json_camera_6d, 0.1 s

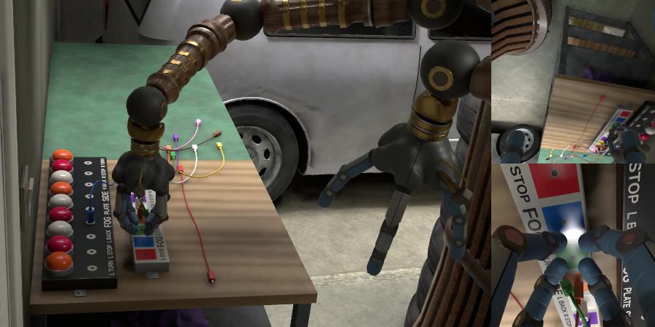R -229 132 1654, -10 88 47, -73 -39 57, 25, tips 0 -23 179, 22 0 179, 0 22 179, -22 0 179. L 231 96 1199, -18 80 57, -36 49 -79, 195, tips 0 110 179, 110 0 179, 0 -110 179, -110 0 179. Base. Camera 885, 10 -90 -42
{"right": {"position": [-0.229, 0.132, 1.654], "rotation": [-0.680, 0.278, -0.678, -0.726, -0.388, 0.568], "gripper": 0.025, "thumb": [0.000, -0.023, 0.179], "index": [0.022, 0.000, 0.179], "middle": [0.000, 0.022, 0.179], "ring": [-0.022, 0.000, 0.179]}, "left": {"position": [0.231, 0.096, 1.199], "rotation": [0.915, 0.351, -0.198, -0.360, 0.490, -0.794], "gripper": 0.195, "thumb": [0.000, 0.110, 0.179], "index": [0.110, 0.000, 0.179], "middle": [0.000, -0.110, 0.179], "ring": [-0.110, 0.000, 0.179]}, "base": [0.000, 0.000, 0.000]}

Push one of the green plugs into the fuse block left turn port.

{"right": {"position": [-0.228, 0.126, 1.650], "rotation": [-0.680, 0.279, -0.678, -0.726, -0.387, 0.569], "gripper": 0.048, "thumb": [0.000, -0.034, 0.179], "index": [0.034, 0.000, 0.179], "middle": [0.000, 0.034, 0.179], "ring": [-0.034, 0.000, 0.179]}, "left": {"position": [0.231, 0.096, 1.199], "rotation": [0.915, 0.351, -0.198, -0.360, 0.489, -0.794], "gripper": 0.195, "thumb": [0.000, 0.110, 0.179], "index": [0.110, 0.000, 0.179], "middle": [0.000, -0.110, 0.179], "ring": [-0.110, 0.000, 0.179]}, "base": [0.000, 0.000, 0.000]}
